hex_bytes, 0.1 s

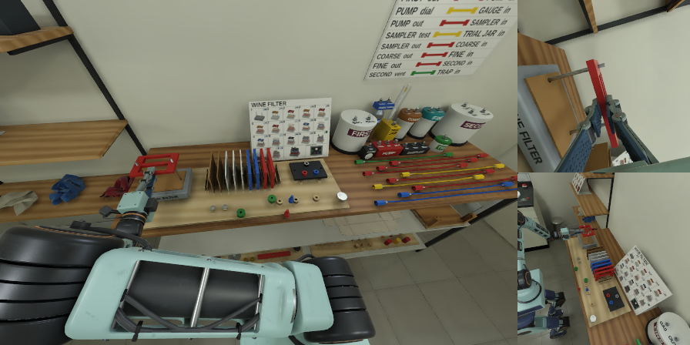R -403 476 445, -14 0 99, -1 -100 0, 10. Base. Camera 638, 0 73 69, 100 0 0

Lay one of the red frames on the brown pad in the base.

8027D5801800800800FFE800800800
